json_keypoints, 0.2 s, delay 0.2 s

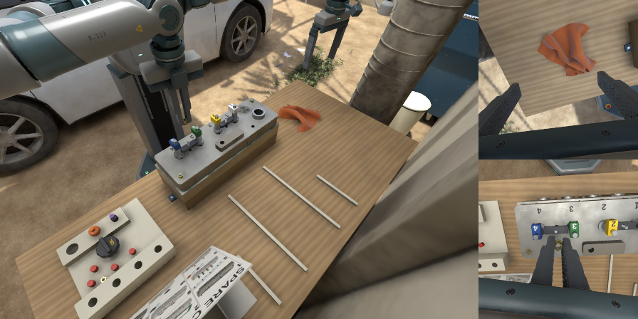R 484 -137 1063, 0 -1 -100, 21 98 -1, 12. L 544 448 1040, 0 0 -100, -18 -98 0, 128. Base. Camera 918 -356 1482, -43 43 -79, 70 72 1
{"right": {"points": [483.8, -135.7, 1182.9, 480.4, -152.2, 1063.0, 487.1, -120.9, 1062.8]}, "left": {"points": [544.3, 447.3, 1159.5, 530.8, 375.0, 1039.4, 557.7, 520.1, 1039.7]}, "base": [0.0, 0.0, 0.000]}

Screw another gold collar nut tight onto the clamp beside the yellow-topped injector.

{"right": {"points": [485.1, -15.6, 1203.0, 492.2, -23.3, 1083.0, 477.7, -9.0, 1083.0]}, "left": {"points": [544.1, 447.8, 1159.5, 530.8, 375.2, 1039.5, 557.7, 520.4, 1039.5]}, "base": [-0.1, 0.1, 0.000]}
